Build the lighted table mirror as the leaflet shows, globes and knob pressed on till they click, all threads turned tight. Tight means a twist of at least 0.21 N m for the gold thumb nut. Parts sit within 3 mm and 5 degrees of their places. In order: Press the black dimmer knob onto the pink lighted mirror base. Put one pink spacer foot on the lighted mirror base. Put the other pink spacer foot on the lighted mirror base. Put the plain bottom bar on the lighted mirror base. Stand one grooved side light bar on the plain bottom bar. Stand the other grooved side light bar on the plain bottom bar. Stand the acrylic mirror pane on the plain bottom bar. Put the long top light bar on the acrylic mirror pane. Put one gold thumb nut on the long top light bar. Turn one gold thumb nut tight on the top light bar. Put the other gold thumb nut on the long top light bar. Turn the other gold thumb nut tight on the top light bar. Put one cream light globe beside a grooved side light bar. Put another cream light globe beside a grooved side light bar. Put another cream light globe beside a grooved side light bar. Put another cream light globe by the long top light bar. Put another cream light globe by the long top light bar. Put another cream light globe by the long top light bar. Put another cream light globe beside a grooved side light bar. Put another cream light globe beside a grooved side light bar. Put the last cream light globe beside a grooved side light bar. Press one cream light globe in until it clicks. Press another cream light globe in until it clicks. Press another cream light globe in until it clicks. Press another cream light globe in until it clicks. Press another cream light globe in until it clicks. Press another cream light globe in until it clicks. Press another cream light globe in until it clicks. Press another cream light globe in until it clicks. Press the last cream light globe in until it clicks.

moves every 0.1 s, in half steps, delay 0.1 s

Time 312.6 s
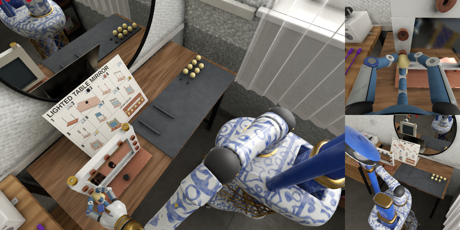C559 R429682272423533555563548560025t500481646i518511646m482511646e532626285

R499498502503500508500
R500504500506502521500
R500510500504504538500
R499512502487508558500
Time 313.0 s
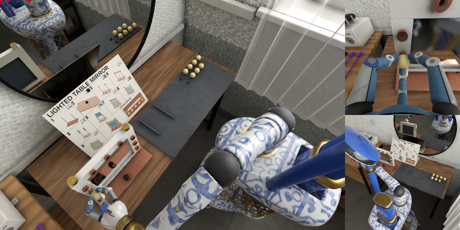C559 R429682273420520557557556561025t500481646i518511646m482511646e533631282

R497514503463508572500
R496510505445506574500
R496506505434504569500
R496502505429502560500
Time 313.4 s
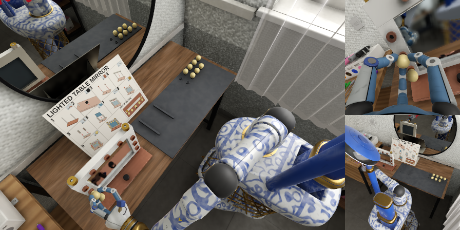C559 R428684273418499558521593531025t500481646i518511646m482511646e533641278

R497500503432500550500
R497500503458500530500
R497500503484500512500
hold
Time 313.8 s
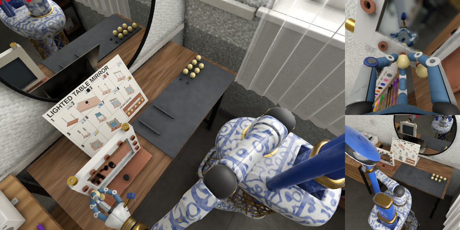C559 R428684273418498558497600500025t500481646i518511646m483511646e533642278

hold
R499500502500500497500t500507497i491495496m509494496
Rt500502499i497498499m503498499
Rt500499500i501500500m500501500
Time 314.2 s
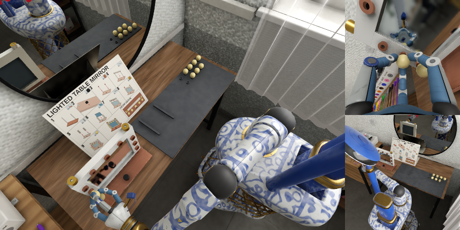C559 R428684273418498558498600499025t500480646i519511646m482511646e533642278

Rt500499500i501501500m499501500
Rt500498500i501501500m498501500
Rt500498500i502501500m498501500
Rt500494500i505503500m495503500
Rt500493500i506503500m494503500
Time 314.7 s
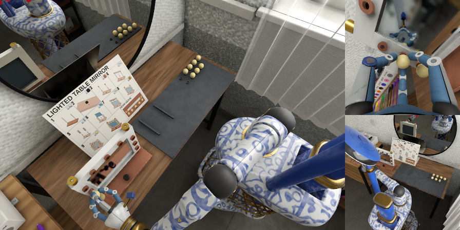C559 R427684273418499558498600500030t500478646i521512646m480512646e533642278

hold
Ri502501500
Rt500498500
R503500500
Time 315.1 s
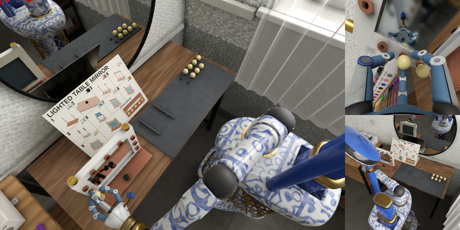C559 R427684273418499558498600500043t500471646i526515646m475515646e533642278

R507500495
R512498492
R520498486
R528498480t500501500i498499500m501499500
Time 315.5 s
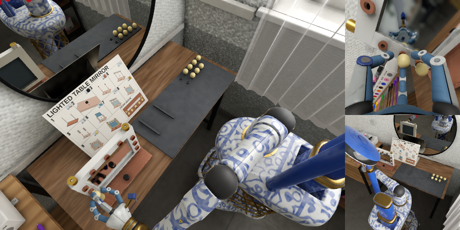C559 R429684272418499558498600500044t500470646i526515646m475515646e534641278

R540498476500502500500m502498499
R547498483498506496500t500504499i493496498m507496498
R556496512495514485500t500499500i499500500m500499500
R560492550491522476500t500503499i495497498m504497499e501426523
